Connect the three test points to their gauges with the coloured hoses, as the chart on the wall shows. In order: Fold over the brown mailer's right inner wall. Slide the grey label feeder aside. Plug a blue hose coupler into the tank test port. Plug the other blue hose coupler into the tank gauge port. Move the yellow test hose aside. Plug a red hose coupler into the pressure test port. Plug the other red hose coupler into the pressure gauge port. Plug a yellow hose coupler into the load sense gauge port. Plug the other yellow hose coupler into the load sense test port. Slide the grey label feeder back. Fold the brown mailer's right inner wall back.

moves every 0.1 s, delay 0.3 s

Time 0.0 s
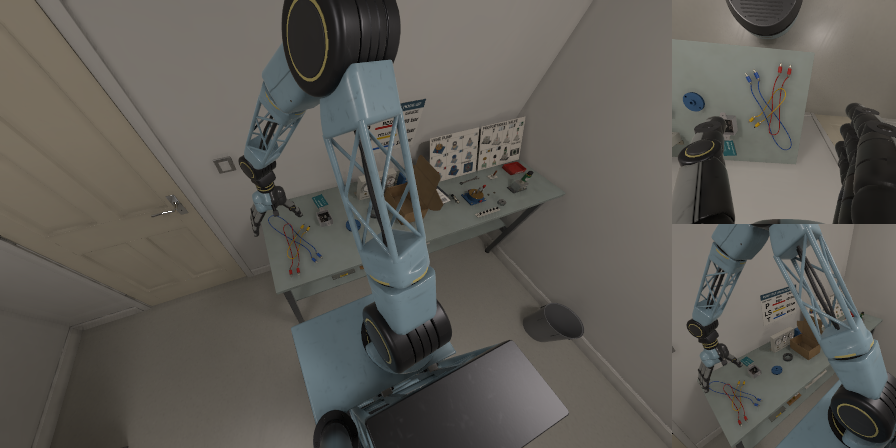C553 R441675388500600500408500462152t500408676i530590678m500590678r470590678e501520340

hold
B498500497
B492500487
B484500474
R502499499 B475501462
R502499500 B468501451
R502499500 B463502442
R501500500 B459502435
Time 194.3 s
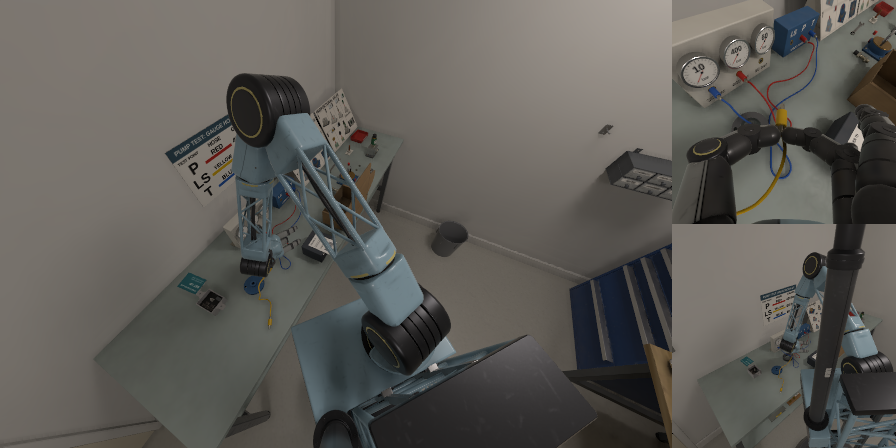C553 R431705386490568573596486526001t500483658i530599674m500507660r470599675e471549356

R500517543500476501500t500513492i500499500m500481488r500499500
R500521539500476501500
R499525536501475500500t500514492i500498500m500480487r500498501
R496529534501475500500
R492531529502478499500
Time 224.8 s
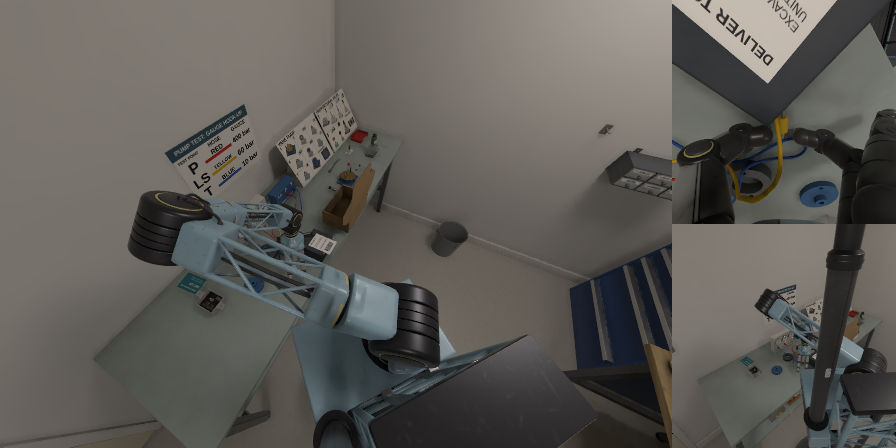C553 R450737381495599491524493403024t500474658i530621661m500522659r470621660e422585314

R500503500
R500501500i500507494
Rt500502499m500499500
Rt500506499m500496500
hold
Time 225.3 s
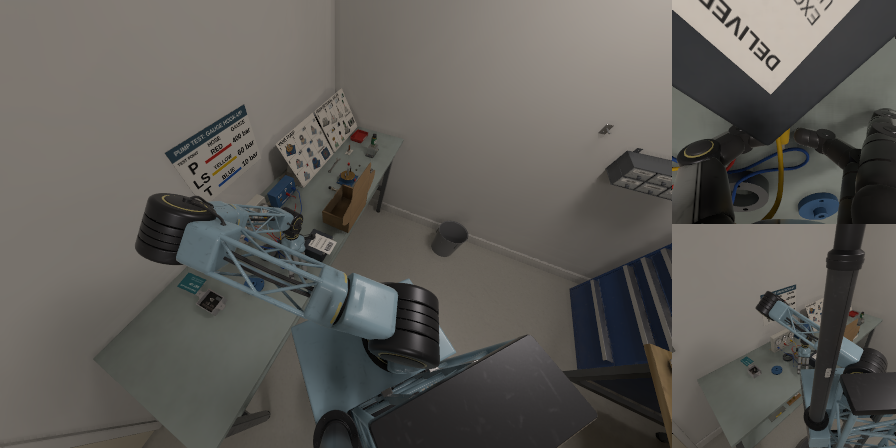C553 R451742381495599491526493404025t500474658i530617663m500523660r470625657e421588316

Rt500504500m500496500
Rt500503500m500496500
Rt500503500m500496500
Rt500503500m500496500
Rt500504500m500496501
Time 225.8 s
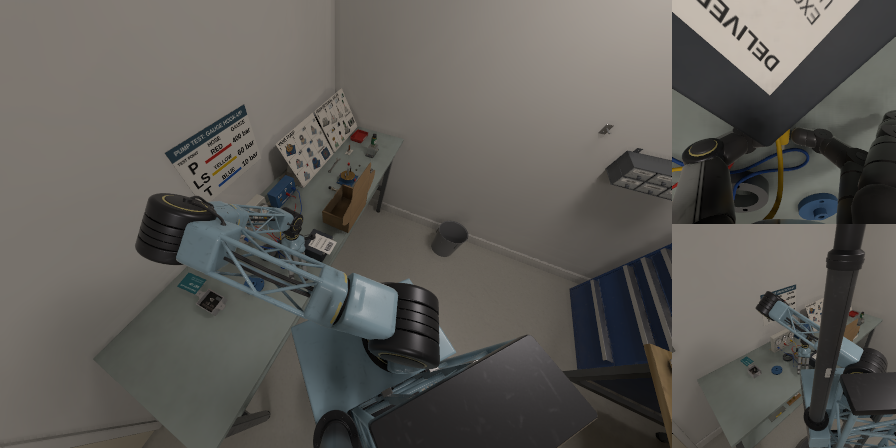C553 R450742381495599491526493404016t500479658i530625657m500519660r470625657e421588316

Rt500500499m500499499
Rt500503497i500497502m500494496r500496503
Rt500505496i500493506m500489493r500493506
Rt500507496i500493506m500488494r500493506
R500500500t500507497i500492506r500492506
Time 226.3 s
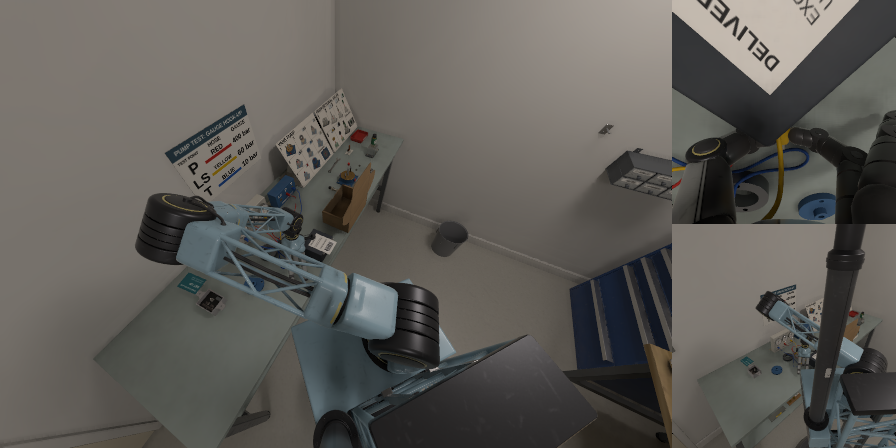C553 R450742381495600491526493404010t500482658i530625657m500515661r470625657e421588316

Ri500492506m500488494r500492506
Rt500508496i500492506r500492506
Ri500492505r500492505
Ri500492505m500487494r500492505
Ri500493504r500493504
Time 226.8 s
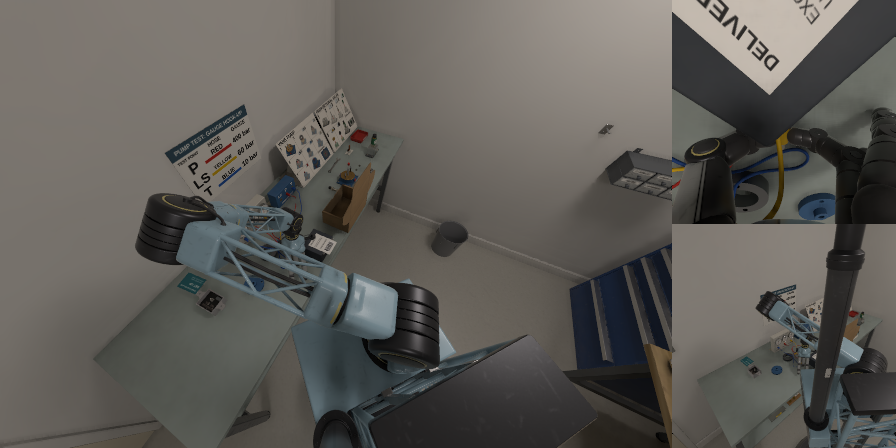C553 R450742381495600491526493404008t500482657i530614665m500514659r470614666e421588316

R500498500i500492504r500493504
R500496500e499500497
R500491499i500493504r500495502
R500486496500501500500i500493503m500487493
R499483489499504500500r500497501
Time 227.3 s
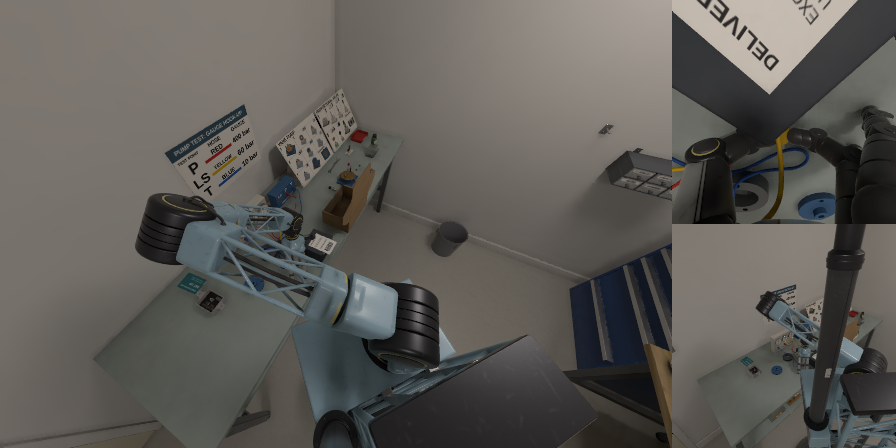C553 R450742381495599491526492404008t500482658i530605672m500514660r470603673e421588316

R498484479499508499500r500496501e501483482
R496488465498513499500e499484474
R495493455496517500500e499485473
R493498453496518500500e499487473
R491502458496516500500e499491477
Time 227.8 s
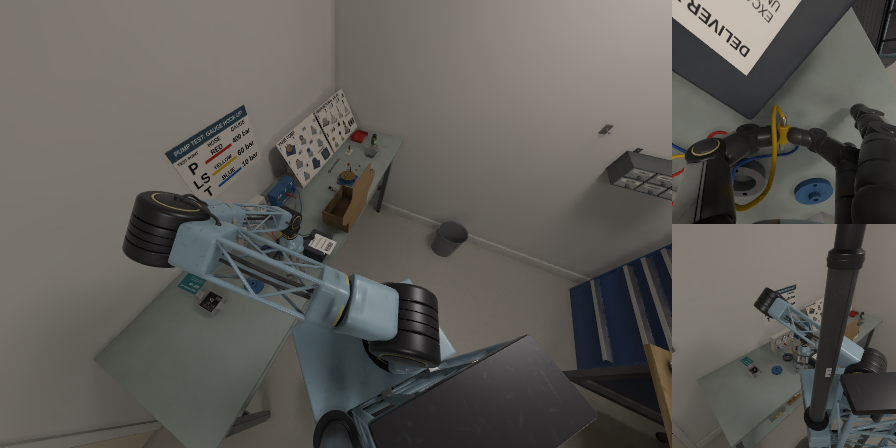C553 R450735376495599490520492402008t500482658i530595676m500513660r470596675e422582310

R487507469497512500500
R484511482498508500500
R484513492
R485513499499501500500
R487511501e495511498
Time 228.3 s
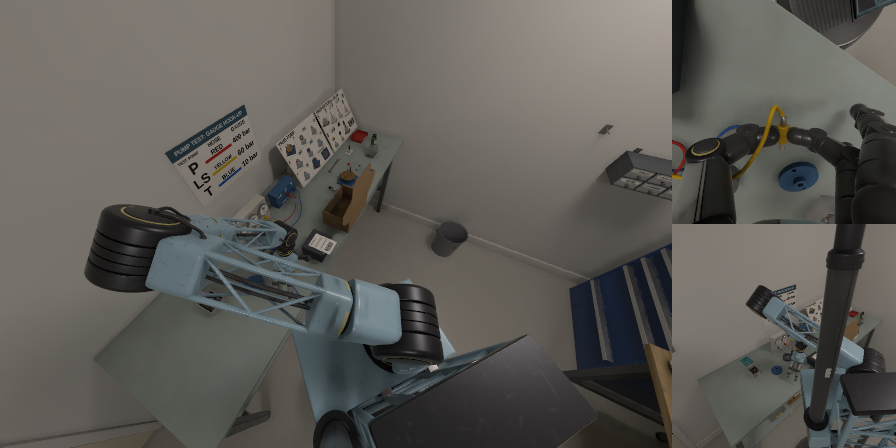C553 R445735355492599487491486401008t500482658i530595676m500513660r470594676e421576298

R492508501
R495505501
R497502501
R499501501
hold
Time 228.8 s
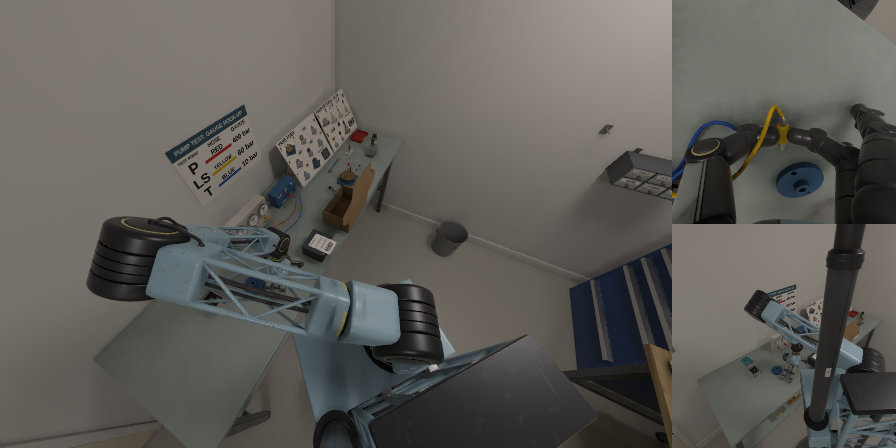C553 R438741352492599486488485402008t500482658i530595676m500513660r470594676e419581296

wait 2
Rt500508496i500503499m500489493r500504499
Rt500501498i500513493m500497497r500515493
Rt500494501i500521488m500507500r500524487
Rt500491501i500526483m500510500
Rt500491502m500511501r500515488
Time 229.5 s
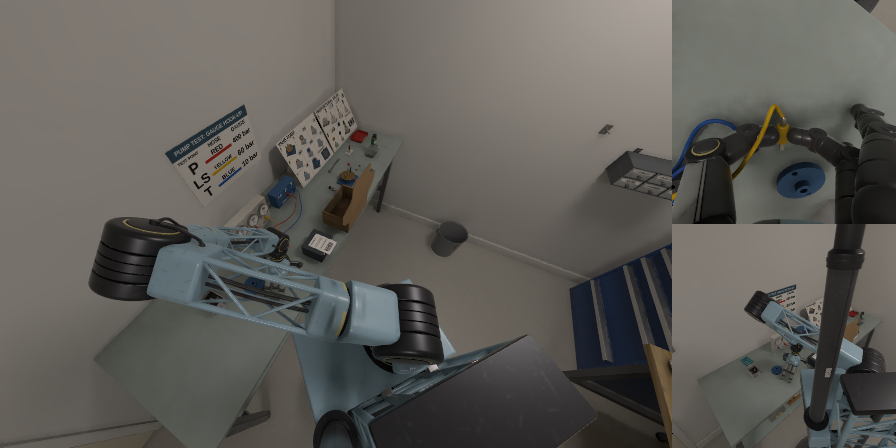C553 R437742353492599486488485402008t500482658i530595676m500513660r470595676e419582296

Rt500495500m500506501r500509492
hold
hold
Rr500502499
hold
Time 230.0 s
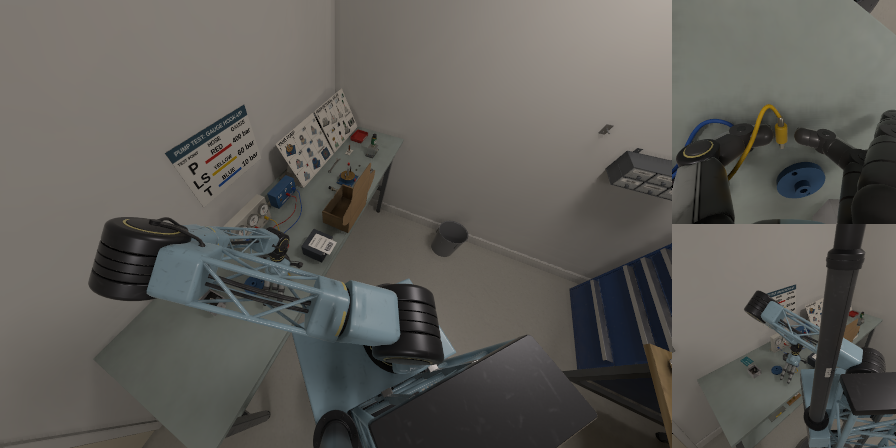C553 R437742353492599486488485402026t500474659i530623658m500524660r470621660e419582296

R500498499t500498500m500503500
R500495498t500494500m500506500
R500494497t500491501m500509500
R500494496t500489504m500511503
R500495496t500488509m500511509
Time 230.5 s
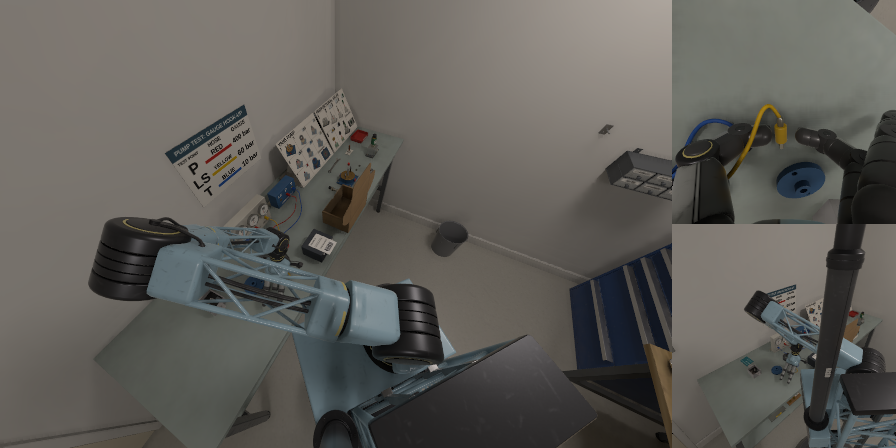C553 R437742353492599486488485402028t500473658i530624658m500525660r470625656e419582296

R499496497t500486513m500509511
R499496497t500491510m500507509
R500495496t500496505m500503505
R500495496
R500496496t500499500
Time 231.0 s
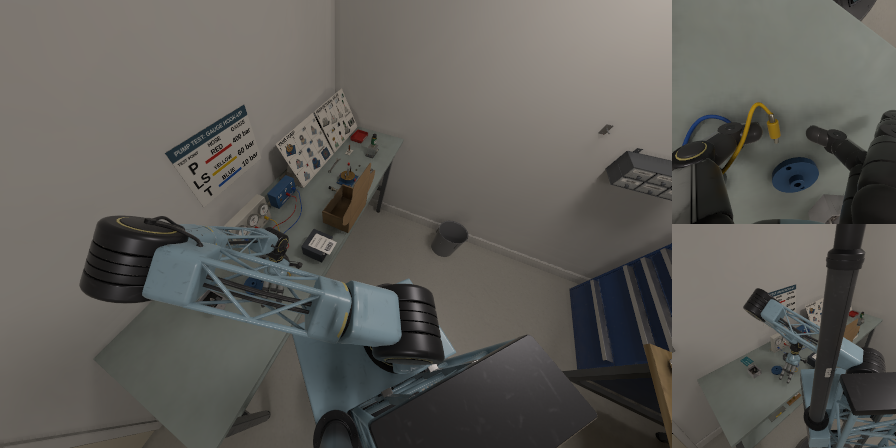C553 R437739351492599486488485402059t500458666i530624658m500540669r470625657e420579294

R500496496t500501499
R500495496e500498493
R499495496e500498493
R499496496
R500495497
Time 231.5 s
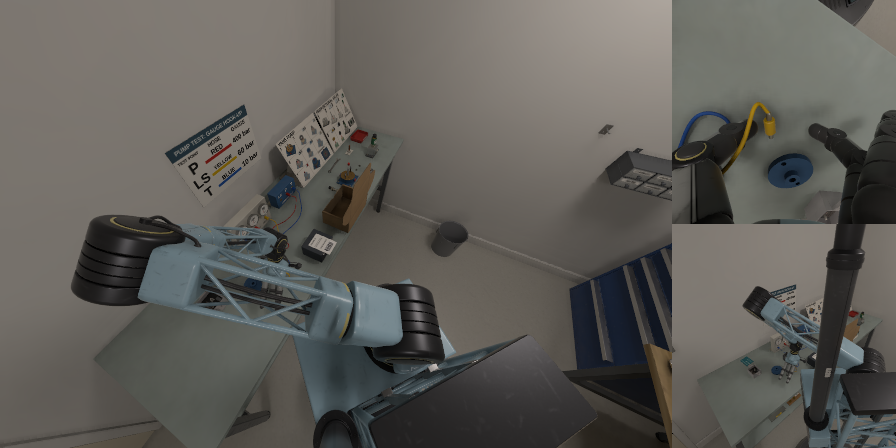C553 R437736349492599486488485402067t500453672i530624658m500543674r470625657e421576292

R501492499
R500487500
R500480500
R500473500e510479490
R500468500t500500501e512476487
